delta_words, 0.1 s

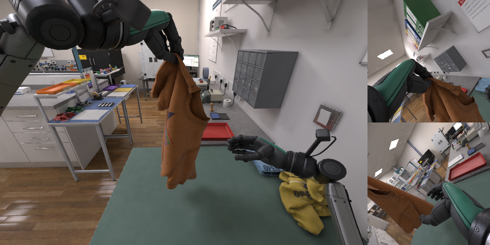R 160 287 368, -99 11 -3, -3 0 100, 58, tips 15 10 124, 21 83 126, 4 83 125, -13 84 122, -28 86 109. L -20 30 365, 39 71 59, -39 71 -59, 0, tips 15 -49 121, 21 -59 127, 4 -54 125, -13 -48 122, -27 -50 109. Base. Head 0 26. Camera 1449, 0 46 89, 100 0 0

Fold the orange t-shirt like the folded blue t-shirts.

R right 0 close 1t500500500i500500500m500500500r500501500l500500500 L right 0t504481489i498523491m501507496r500500500l500499500 B500500500 E500501
